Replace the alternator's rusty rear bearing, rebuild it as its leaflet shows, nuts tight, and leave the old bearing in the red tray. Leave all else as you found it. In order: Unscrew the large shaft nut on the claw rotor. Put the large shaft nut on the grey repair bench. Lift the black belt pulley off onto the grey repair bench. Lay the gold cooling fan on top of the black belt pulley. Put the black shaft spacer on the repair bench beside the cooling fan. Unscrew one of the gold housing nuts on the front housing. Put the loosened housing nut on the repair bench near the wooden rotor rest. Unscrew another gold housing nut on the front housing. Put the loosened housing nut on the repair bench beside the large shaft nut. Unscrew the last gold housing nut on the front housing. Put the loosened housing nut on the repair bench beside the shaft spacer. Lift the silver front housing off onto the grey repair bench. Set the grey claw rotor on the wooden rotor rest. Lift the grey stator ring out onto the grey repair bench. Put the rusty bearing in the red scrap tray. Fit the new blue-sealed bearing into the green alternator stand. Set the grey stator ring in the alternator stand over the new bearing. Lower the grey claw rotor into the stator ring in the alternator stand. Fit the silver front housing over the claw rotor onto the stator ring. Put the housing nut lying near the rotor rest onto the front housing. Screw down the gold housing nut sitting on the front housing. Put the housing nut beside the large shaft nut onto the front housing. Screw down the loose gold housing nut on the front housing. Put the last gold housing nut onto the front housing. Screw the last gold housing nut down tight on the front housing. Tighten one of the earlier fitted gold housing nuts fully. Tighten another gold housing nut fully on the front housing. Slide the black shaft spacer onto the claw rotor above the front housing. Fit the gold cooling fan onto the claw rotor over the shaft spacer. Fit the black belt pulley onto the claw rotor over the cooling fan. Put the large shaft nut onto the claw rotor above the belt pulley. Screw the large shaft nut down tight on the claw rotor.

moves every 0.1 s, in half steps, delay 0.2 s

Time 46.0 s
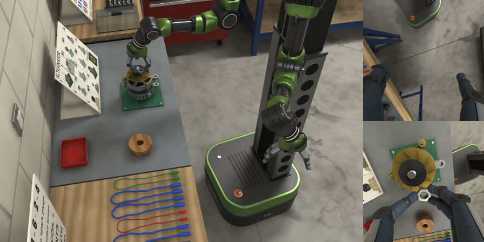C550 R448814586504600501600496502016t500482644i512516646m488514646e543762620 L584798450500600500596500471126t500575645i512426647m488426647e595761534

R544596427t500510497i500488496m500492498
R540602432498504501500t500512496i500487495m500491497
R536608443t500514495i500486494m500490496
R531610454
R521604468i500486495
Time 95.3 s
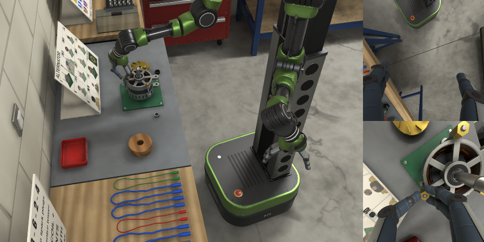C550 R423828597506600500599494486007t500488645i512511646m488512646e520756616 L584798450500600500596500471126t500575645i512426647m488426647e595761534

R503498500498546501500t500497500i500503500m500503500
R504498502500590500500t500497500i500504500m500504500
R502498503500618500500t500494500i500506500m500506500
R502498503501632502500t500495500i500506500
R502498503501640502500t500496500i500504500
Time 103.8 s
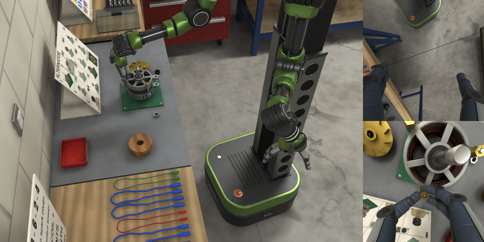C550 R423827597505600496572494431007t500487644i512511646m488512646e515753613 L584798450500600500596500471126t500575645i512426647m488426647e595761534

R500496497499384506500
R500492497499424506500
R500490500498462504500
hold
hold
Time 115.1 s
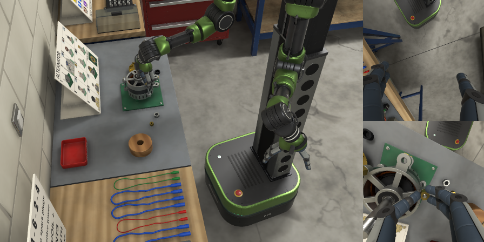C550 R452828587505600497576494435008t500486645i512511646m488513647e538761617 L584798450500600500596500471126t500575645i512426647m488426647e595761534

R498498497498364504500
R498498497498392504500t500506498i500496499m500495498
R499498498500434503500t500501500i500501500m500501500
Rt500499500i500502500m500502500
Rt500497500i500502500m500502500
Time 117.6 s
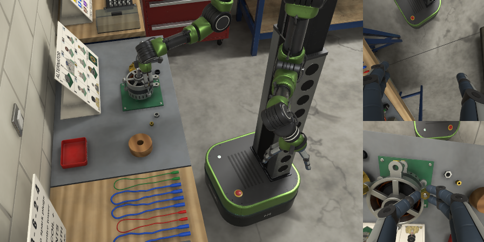C550 R452828587501600496533496406010t500487646i512514647m488515648e532759613 L584798450500600500596500471126t500575645i512426647m488426647e595761534

R500500500499422498500t500511494i500489495m500486495
R500500500500394500500t500512494m500488496
R500498500498382501500
R502498499498378501500m500491497
R502498499498376501500
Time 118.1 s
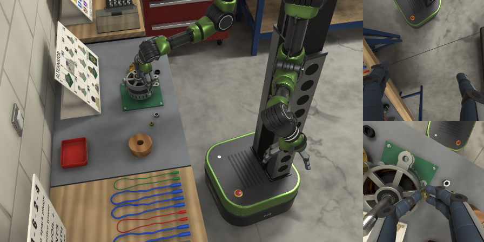C550 R451828586505600497576494435006t500488645i512512646m488511646e538761617 L584798450500600500596500471126t500575645i512426647m488426647e595761534

R502498499500376503500i500492497
R502498499500384503500t500509497i500494498m500494498
R500498500500418503500t500503499i500498499m500498499
R501498502500464503500t500499500i500501500m500501500
R502498503498526501500t500498500i500502500m500502500
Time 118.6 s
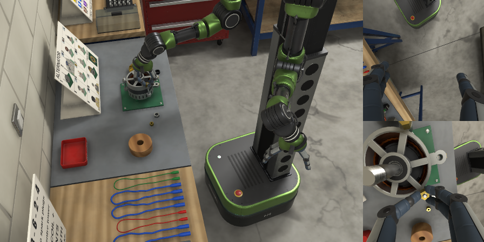C550 R451828586506600501599494513007t500487645i512512646m488511647e545762621 L584798450500600500596500472126t500575645i512426647m488426647e595761534

R503500505498578501500t500497500i500503500m500503500
R503500505500614500500t500496500i500504500m500505500
R501500504501632502500t500494500i500506500m500507500
R501500504501638502500t500494500m500505500
R501500504501642502500t500495500
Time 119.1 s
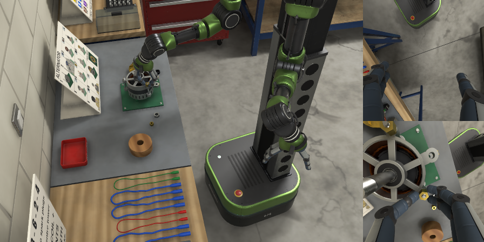C550 R452828586506600498593494463017t500482645i512516646m488516647e542761619 L584798450500600500596500471126t500575645i512426647m488426647e595761534

R502498503501642502500t500496500
R502498503502642499500t500496501
R502498503502642499500
R502498503502640499500t500499501i500498500m500497500
R502498503502606499500t500504500i500496500m500495500
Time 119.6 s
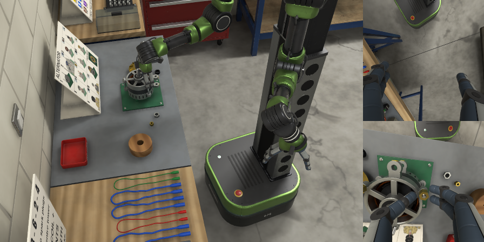C550 R452828586501600494515494401025t500477645i512519646m488519647e530758612 L584798449500600500596500471126t500575645i512426647m488426647e595761534

R505500504500560497500m500495500
R504500502t500505500i500496500m500495500
R504500502500502500500t500505500i500496500m500495500
R501500502500464500500t500505500i500496500m500499500
R498500501500418500500t500505500i500496500
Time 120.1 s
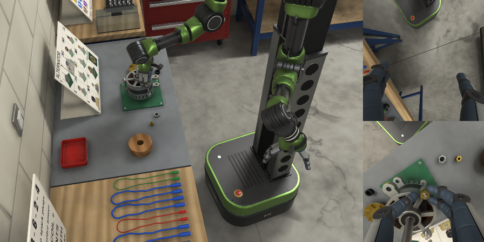C550 R452828587499600496469495405015t500482645i512515646m488514647e524756610 L584798450500600500596500471126t500575645i512426647m488426647e595761534

R498500501500380500500t500505500i500501500m500501499
R498500501500364500500t500501500i500499500m500497499
R498500501498358501500t500505498i500495498m500493498
R497500500498356501500t500509495i500490496m500489496
R497500500500356503500t500512494i500489495m500490496
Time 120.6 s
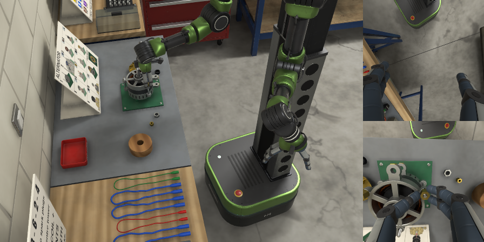C550 R452828587503600495545494411010t500486645i512514647m488513646e533759614 L585798450500600500596500471126t500575645i512426647m488426647e595761534

R499498498500356503500t500511495i500491497m500492497
R500498497500360503500
R500496497498366504500i500493498
R499496498498396504500t500505498i500497499m500497499
R500496500498438504500t500501500i500501500m500501500
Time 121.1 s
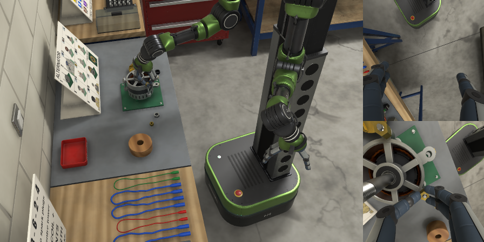C550 R452828586507600500599493493006t500487644i512510646m488510646e544762620 L584798450500600500596500471126t500575645i512426647m488426647e595761534

Rt500499500i500502500m500502500
Rt500497500i500503500m500503500
Rt500496500i500504500m500503500
Rm500503500
R501500502t500499500i500503500
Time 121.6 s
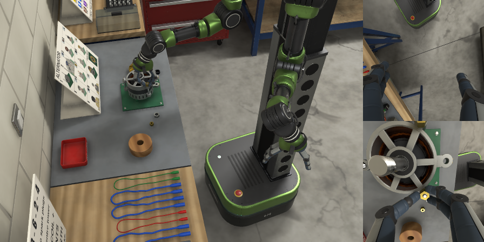C550 R451828586505600501598495520013t500484644i512514646m488514646e545762621 L584798450500600500596500471126t500575645i512426647m488426647e595761534

Ri500501499m500502499
R501500502500510500500m500501500
R504498502500546500500
R504498502500586500500t500499500i500501500m500502500
R504498502500618500500t500498500i500502501m500502500
R501498504501634502500i500503501
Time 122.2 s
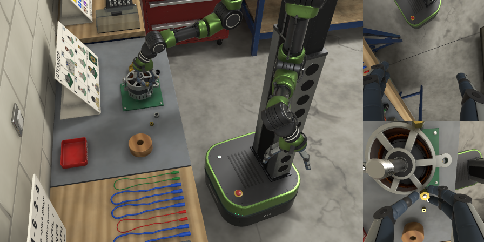C550 R452828586506600500600494506016t500483645i512516645m488517646e545762621 L584798450500600500596500471126t500575645i512426647m488426647e595761534

R500498503501640502500t500498501i500502501
R500498503501642502500
R501498502501642502500m500501501
R502500503503642500500
R504500502502642499500
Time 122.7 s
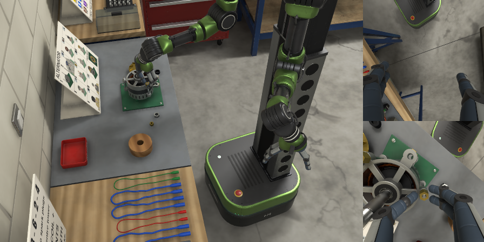C550 R452828586503600495560494420021t500480645i512519646m488518646e535760615 L584798450500600500596500471126t500575645i512426647m488426647e595761534

R505500504502636499500t500503500i500497500m500497500
R505498504502598499500t500505500i500496500m500495500
R503500505i500496500m500495500
R502498503499520498500t500504500i500496500m500495500
R502498503499508498500t500505500i500495500m500494500
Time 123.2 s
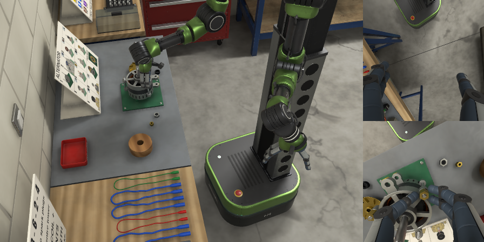C550 R452828587498600496474495404015t500484645i512516646m488516647e525757610 L584798450500600500596500471126t500575645i512426647m488426647e595761534

R501498502m500494500
R501500502500494500500t500499500i500495500m500500499
R500500500500456500500t500499500i500494500
R498500501500412500500i500493499
R498500501500378500500t500502499i500497498m500498499
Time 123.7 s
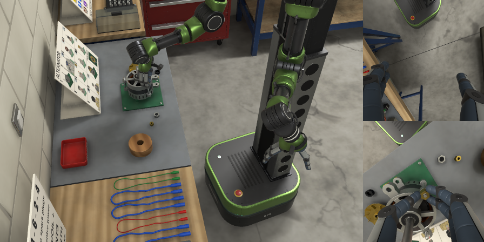C550 R452828587499600495471495404010t500486646i512513647m488513647e525757610 L584798450500600500596500472126t500575645i512426647m488426647e595761534

R497500502500364500500t500508497i500495497m500494498
R497500502501358502500t500512495i500492496m500490497
R498498501500358503500t500514494i500490496m500489496
R499498498500358503500
R499498498500358503500t500512495m500491497
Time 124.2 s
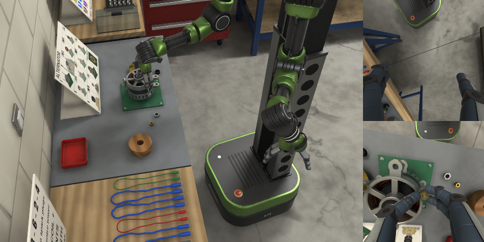C550 R452828586504600496556494417007t500487645i512511647m488512646e536760616 L584798450500600500596500471126t500575645i512426647m488426647e595761534

R500498497500362503500
R502498499500368503500t500511495i500491496m500492497
R500498500500400503500t500505498i500496499m500497499
R500498500t500499500i500501500m500501500
R501498502498508501500t500498500i500502500m500502500
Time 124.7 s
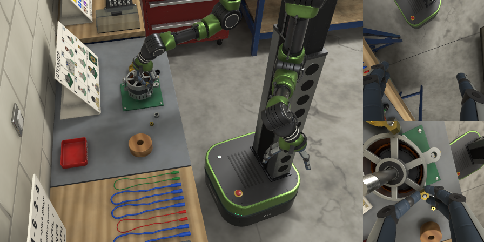C550 R451828586506600501600494503006t500487645i512510646m488511646e545762621 L584798450500600500596500471126t500575645i512426647m488426647e595761534

R502498503498564501500t500497500i500503500m500502500
R503498505500606500500t500496500i500504500m500504500
R502498503500628500500t500494500i500508500m500506500
R502498503501638502500t500494500
R502498503501642502500t500495500i500504499
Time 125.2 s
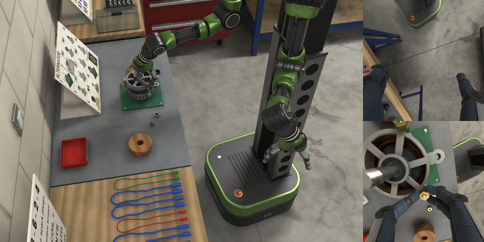C550 R452828586506600499598494479015t500483645i512515647m488515646e543762619 L584798450500600500596500471126t500575645i512426647m488426647e595761534

R501498502501642502500t500498500
R501498502501642502500t500500501
R502498503500642500500
R502498503502642499500t500501500
R503498505502618499500t500505500i500496501m500496500
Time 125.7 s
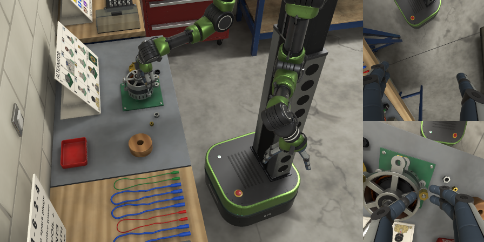C550 R452828586501600495531495405024t500478645i512520646m488519646e531759613 L584798449500600500596500471126t500575645i512426647m488426647e595761534

R503500505502574499500
R503498505t500505500m500496500
Rt500505500i500495500m500495500
R501498502500476500500t500505500i500494500
R500500500500430500500t500505500i500494500m500501500
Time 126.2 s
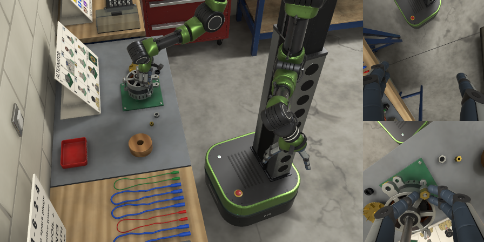C550 R452828587498600496469495405015t500484645i512516647m488516646e524756610 L584798450500600500596500471126t500575645i512426647m488426647e595761534

R498500501500390500500t500501500i500498500m500499500
R498500501500368500500t500505498i500496498m500495499
R498500501500360500500t500510495i500493496m500491497
R497498500501358502500t500513494i500491496m500489496
R499498498501358502500
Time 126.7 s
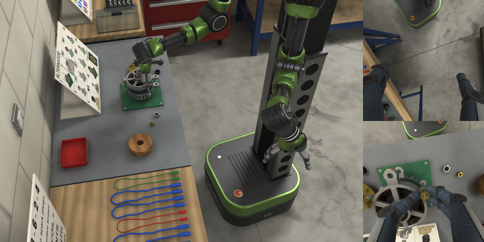C550 R452828587502600495530494405009t500487646i512512647m488514647e533759614 L584798450500600500596500471126t500575645i512426647m488426647e595761534

R499498498500358503500t500513495m500489496
R500498497500360503500
R500498497500364503500
R500498497500384503500t500508497i500495498m500494498
R502498499498426504500t500501500i500499500m500499500
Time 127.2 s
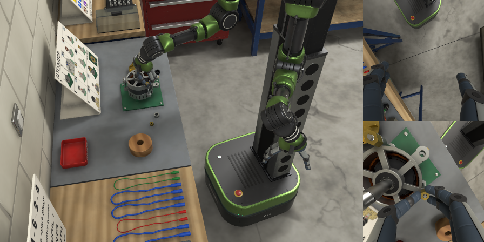C550 R451828586506600499597494477007t500487645i512511646m488513647e543762620 L584798450500600500596500471126t500575645i512426647m488426647e595761534

Rt500499500i500501500m500501500
Rt500497500i500502500m500502500
Rt500497499i500504499m500504499
R501498502499500498500t500495500i500506500m500505500
Rt500495500i500506500m500505500
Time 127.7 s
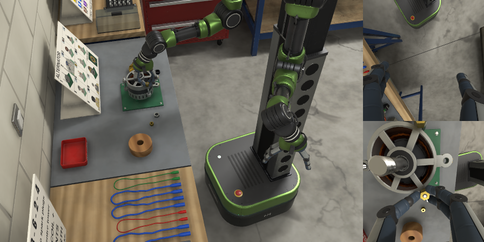C550 R451828586504600501598496519012t500485645i512513647m488515647e546762622 L584798450500600500596500471126t500575645i512426647m488426647e595761534

Rm500502500
R501500502500502500500
R503500500500534500500
R504500502500574500500
R504498502500610500500
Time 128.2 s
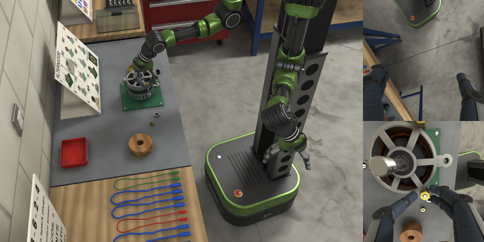C550 R451828586505600501598495518023t500480645i512519646m488519647e545762621 L584798450500600500596500471126t500575645i512426647m488426647e595761534

R502498503501630502500
R500498503501638502500
R500498503501642502500
R500498503501642502500
R502498503501642502500
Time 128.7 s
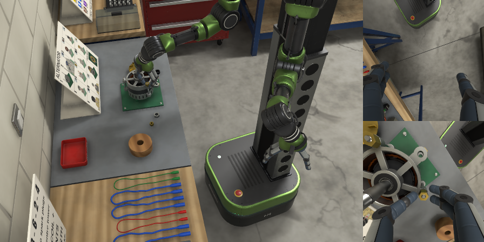C550 R452828586505600496580494440023t500480645i512519646m488519647e538761617 L584798450500600500596500471126t500575645i512426647m488426647e595761534

R502498503502642499500
R504498502502640499500m500499500
R504498502502612499500t500504500i500495500m500495500
R503498505502566499500
Rt500504500m500495500
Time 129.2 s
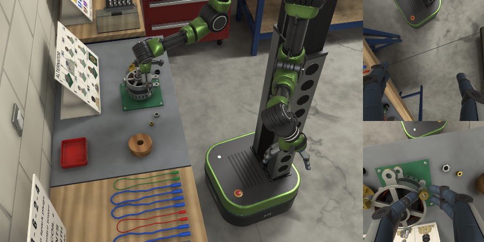C550 R452828586499600495489494401022t500480645i512519646m488519647e526757611 L584798450500600500596500471126t500575645i512426647m488426647e595761534

R502498503499510498500t500504500i500495500m500495500
Rt500504500i500495500m500495500
R501498502500500500500t500504500i500495500m500500499
R501498502500470500500t500501500i500499500m500498499
R498500501500424500500t500505498i500496498m500494498
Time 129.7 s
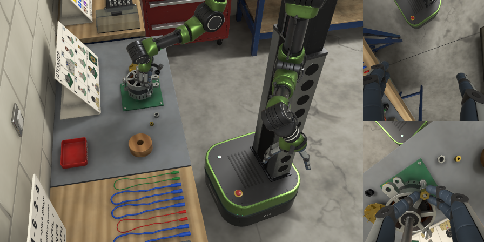C550 R452828587499600495468495405011t500485645i512513647m488514647e524756610 L584798450500600500596500471126t500575645i512426647m488426647e595761534

R498500501500386500500t500508496i500494497m500491497
R498498501500366500500t500509496
R498498501501360502500i500494498
R498498501501358502500t500510496i500493497m500492497
R499498498500358503500t500511496i500492497m500491497
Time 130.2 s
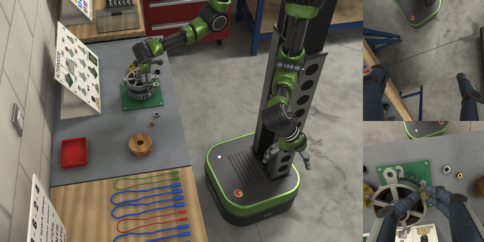C550 R452828587503600495532494405008t500486645i512512646m488512646e533759614 L584798450500600500596500471126t500575645i512426647m488426647e595761534

R500498500500358503500t500512495i500491496m500490496
R502498499500362503500
R502498499500366503500m500492497
R502496499500388503500t500507498i500495499m500496499
R500496500498430501500t500501500i500499500m500499500
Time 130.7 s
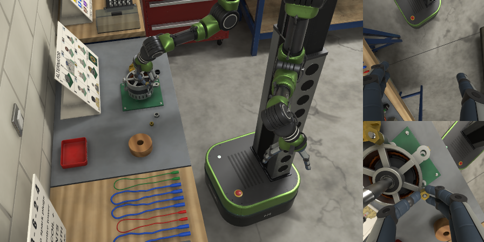C550 R451828586506600499598494479007t500487645i512511646m488511646e544762620 L584798450500600500596500471126t500575645i512426647m488426647e595761534

R501498502498488501500t500499500i500501500m500501500
R502498503498548501500t500497500i500502500m500502500
R503500505498594501500t500496499i500504499m500503499
R503500505500622500500t500495500i500506500m500506500
R502498503500636500500t500495500i500506500m500506500
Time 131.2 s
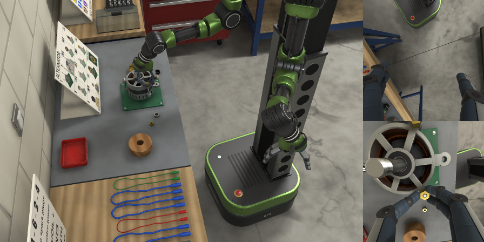C550 R452827586505600500600495501012t500485645i512513647m488513647e544762621 L584798450500600500596500472126t500575645i512426647m488426647e595761534

R501498502501642502500
R501498502501644502500t500499500
R501498502501642502500
R502498503501642502500
R502498503502642499500
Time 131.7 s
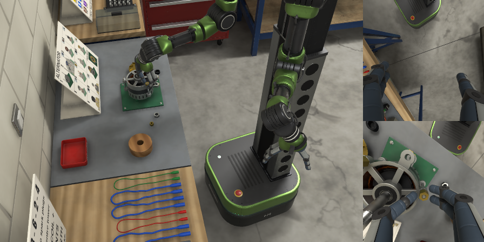C550 R452828586503600495555494417023t500480645i512519646m488519646e534760614 L584798450500600500596500471126t500575645i512426647m488426647e595761534

R505496504502628499500t500504500i500495500m500495500
R503496505502588499500
Rm500495500
Rt500504500i500495500m500495500
R503500500499488498500i500495500m500495500
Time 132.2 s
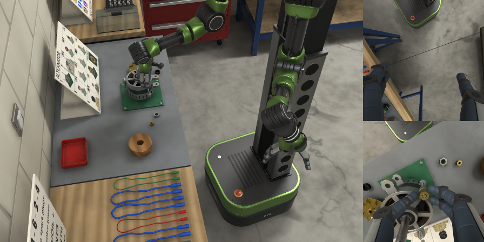C550 R452827587498600496472495404016t500483645i512516646m488516647e525757610 L584798450500600500596500471126t500575645i512426647m488426647e595761534

R500500500499444498500t500504501i500495500m500500499
R498500501500400500500t500499500i500499499m500498499
R498500501500372500500t500505498i500497498m500496498
R498498501501362502500t500510495i500494497m500492497
R498498501501358502500i500493498
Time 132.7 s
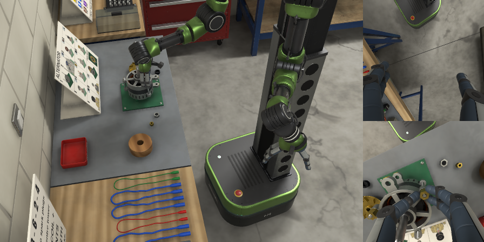C550 R452828586501600495504495400012t500484646i512513647m488514646e529758612 L584798450500600500596500471126t500575645i512426647m488426647e595761534

R498496501501358502500i500493498m500493498
R499496498498358501500t500510496i500492497
R499496498498360501500t500511495i500491496m500491497
R500496497500364503500t500512495
R500496497498374504500t500509497i500494498m500494498
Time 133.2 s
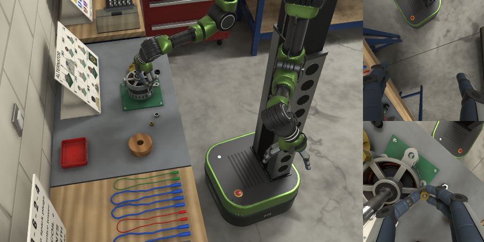C550 R452828586506600498588494453009t500486645i512512646m488512646e541761619 L584798450500600500596500471126t500575645i512426647m488426647e595761534

R500496500498414504500t500503499i500498499m500498499
R500496500t500499500i500501500m500501500
Rt500498500i500502500m500502500
R500498500500496500500t500497500i500503500m500503500
Rt500496500i500503500m500504500
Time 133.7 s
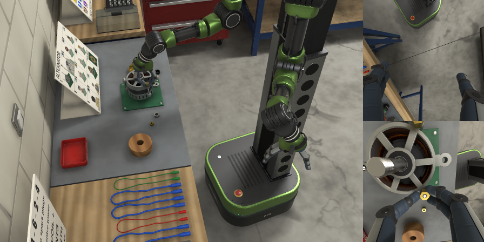C550 R451827586505600501598495518012t500485645i512514647m488514646e545762621 L584798450500600500596500472126t500575645i512426647m488426647e595761534

Rt500498500i500503500
Rm500502500
Rt500499500i500502500m500502500
R504500502500522500500i500502500
R505500504500560500500t500498500
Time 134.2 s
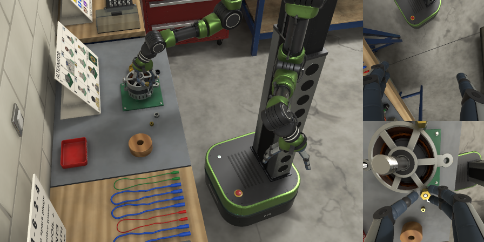C550 R451827586505600501598495519019t500481645i512518647m488518646e545762621 L584798450500600500596500471126t500575645i512426647m488426647e595761534

R505500504500596500500m500501500
R502498503498616501500
R500498503500622503500
R500498503501624502500
R501498502501624502500
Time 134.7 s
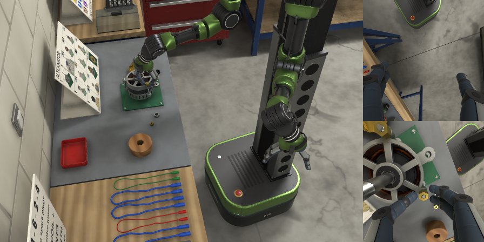C550 R452828586505600497590494458023t500479645i512519647m488519647e542761619 L584798450500600500596500471126t500575645i512426647m488426647e595761534

R502496503501624502500
R502496503501602502500t500504500i500495500m500495500
R501496504502562499500
R501498504502528499500i500495500m500495500
Rt500504500i500495500m500495500
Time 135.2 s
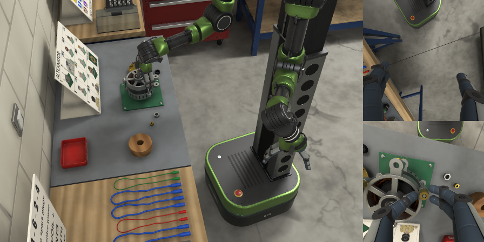C550 R452827586501600495534495406017t500482645i512516647m488516647e533759613 L584798449500600500596500471126t500575645i512426647m488426647e595761534

R501500502500504500500t500504501i500495500m500498500
Ri500495500m500500499
R501500502500478500500t500504500i500500499m500500499
R500500500500438500500t500503499i500497499m500496499
R500500500500402500500t500507496i500493497m500492498
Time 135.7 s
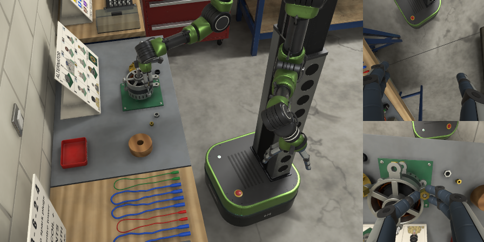C550 R452827587501600496532495405010t500486646i512512647m488515646e532759613 L584798450500600500596500471126t500575645i512426647m488426647e595761534

R499498498500384500500t500510495i500490496m500490497
R499498498498378501500t500511495i500490496
R499498498498376501500t500512495m500491497
R500498497498374501500
R502498499500376503500
